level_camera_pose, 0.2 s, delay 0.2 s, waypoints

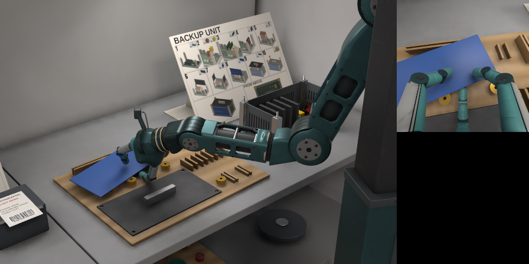R -161 772 1310, -36 74 57, 93 34 14, 46, tips 0 -32 153, 27 16 152, -27 16 153. Base. Camera 816, 0 46 89, 100 1 0
R460693578464574557593534514046t500500500i500500500m500500500 B500500500

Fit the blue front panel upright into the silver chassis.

R458693579465574557593533515046m501500500
